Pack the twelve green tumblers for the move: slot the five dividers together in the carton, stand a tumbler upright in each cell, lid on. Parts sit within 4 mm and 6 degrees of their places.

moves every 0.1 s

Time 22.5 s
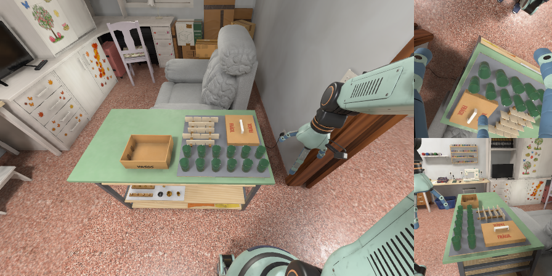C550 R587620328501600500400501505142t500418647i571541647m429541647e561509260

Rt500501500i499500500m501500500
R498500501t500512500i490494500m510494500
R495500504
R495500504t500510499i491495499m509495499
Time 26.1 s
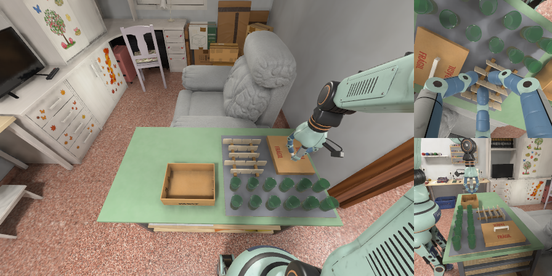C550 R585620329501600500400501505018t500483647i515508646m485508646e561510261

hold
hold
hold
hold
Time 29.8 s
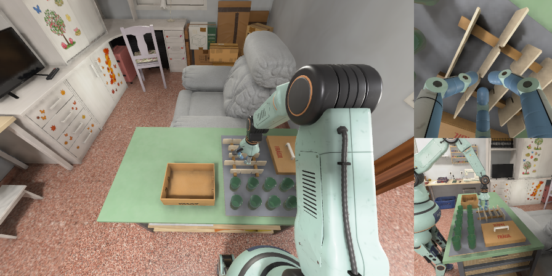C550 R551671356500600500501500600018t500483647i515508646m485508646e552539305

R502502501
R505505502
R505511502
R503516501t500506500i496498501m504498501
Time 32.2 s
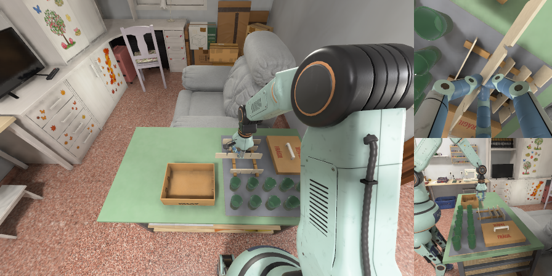C550 R540655352500600500501500600000t500491646i505505646m494505646e547528294

R448499483
R449500483
R448500483
R448500482
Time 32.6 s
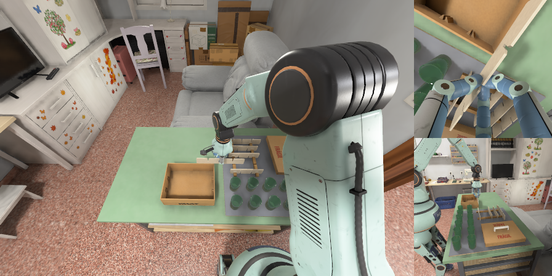C550 R514654344501600500501500600000t500491646i505505646m494505646e536527290

R449501483
R448501483
R450501483t501516491i485488488m515489489
R452502484
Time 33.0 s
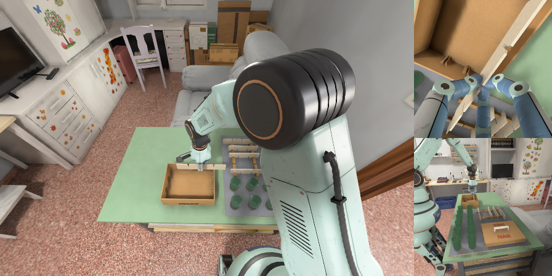C550 R494655337501600500501500600000t500491646i505505646m494505646e525528287

R458504486
R471506491
R484507495
R494504499
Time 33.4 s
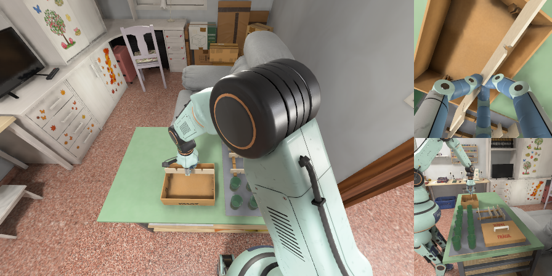C550 R481657333500600500501500600000t500491646i505505646m494505646e518531286

hold
hold
R500504501499499502500
R500509503498499503500t501517490
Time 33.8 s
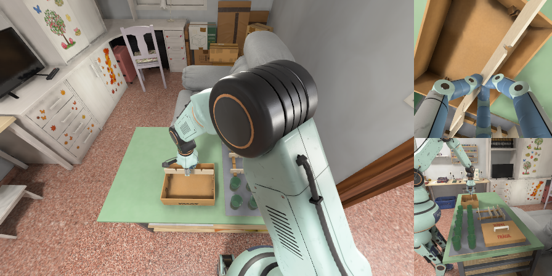C550 R480659333498600499500501600000t500491646i505505646m494505646e517532287

R501516504498500502500
R501521503499500501500
R501521501t501517490i486487489
R500517501
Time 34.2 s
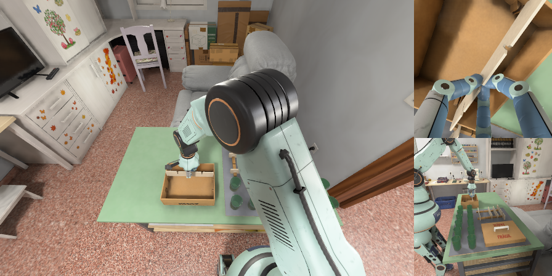C550 R481667334497600497500503600000t500491646i505505646m494505646e516537291

R500511500
R500506500t500515491i483489487m517489488
R500502499
R500500498
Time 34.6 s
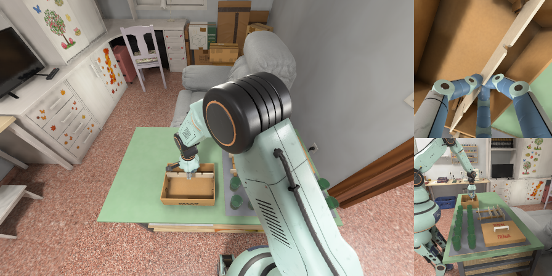C550 R480669334497600497500503600000t500491646i505505646m494505646e515538293

R500500498
R500500498
R500501498
R500501498
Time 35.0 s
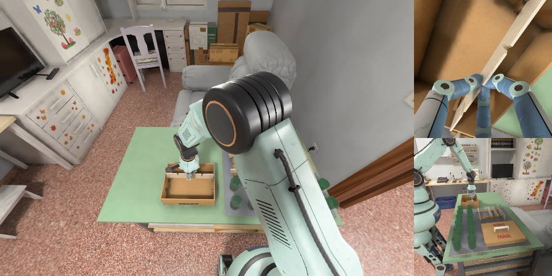C550 R480669333497600498500502600000t500491646i505505646m494505646e515538292

R500502499
R500503500
R500504501
R500504501
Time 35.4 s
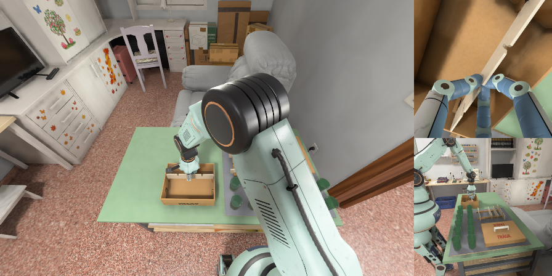C550 R480671333497600497500503600000t500491646i505505646m494505646e514539293

R500502502
R500501502
hold
R500500502
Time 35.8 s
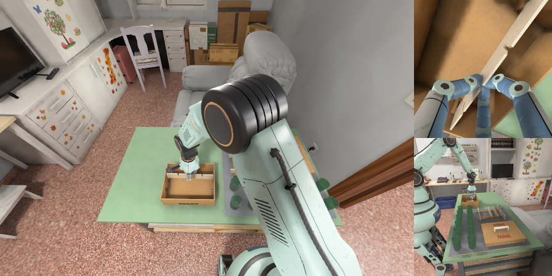C550 R480671333497600497500503600000t500492646i505505646m494505646e514540294

R500500502
R500501502
R500502501
R500503499500500499500
